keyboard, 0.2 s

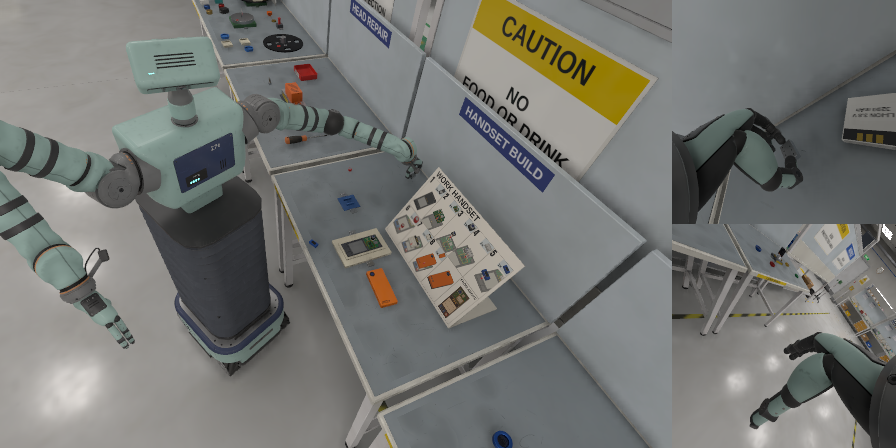R -434 832 379, 0 100 0, 74 0 -67, 81, tips 13 -10 103, 18 89 104, 3 90 105. L 399 1008 1167, 1 100 0, -72 1 -70, 12, tips 14 -22 91, 14 -56 92, 5 -36 57. Base. Camera 1041, 6 75 66, 100 -8 0

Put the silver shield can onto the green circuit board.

L> a37 r18 s34 e12 x12
